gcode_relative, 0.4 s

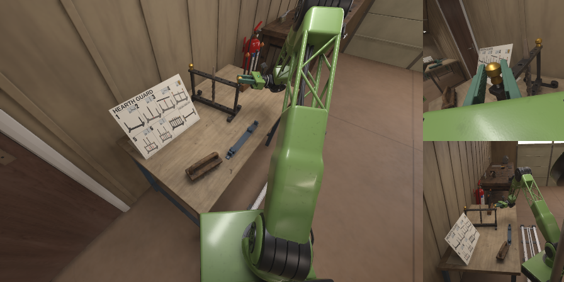R 819 0 1011, -6 98 17, 100 6 -1, 28. Base. Camera 15 190 1488, 62 -4 -78, -6 -100 0

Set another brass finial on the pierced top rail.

G91 G1 X0.0 Y-0.3 Z-8.5 A0.0 B0.0 C0.0 S0.0
